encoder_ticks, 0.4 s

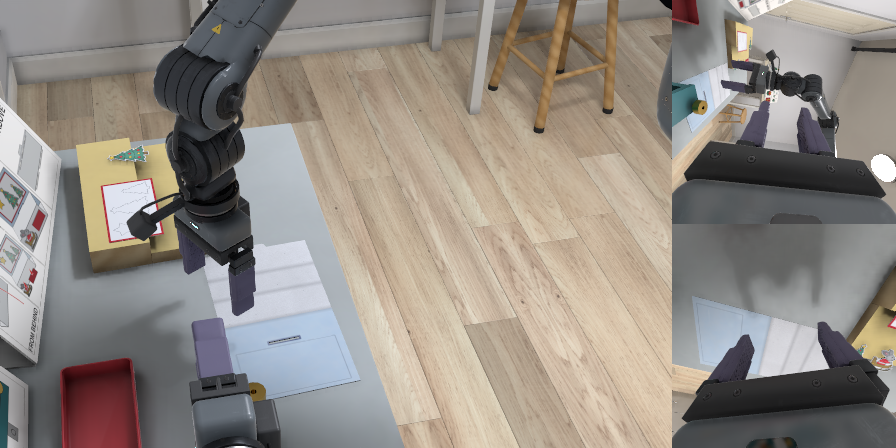R joints 86 47 -126 86 -51 1 -79, 477 -355 63, -1 1 -100, 49 -87 -1, 90. L joints 57 29 -93 78 2 41 -32, 512 -80 241, -1 -100 0, 0 0 100, 41. Torso joints 698. Camera 550 529 911, -19 -74 -65, -97 23 2
3031,2579,615,3026,1464,2054,1149,90,2702,2374,994,2935,2076,2517,1681,41,698

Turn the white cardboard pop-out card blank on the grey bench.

2977,2552,615,2969,1503,2055,1139,90,2702,2375,995,2937,2076,2514,1680,41,698
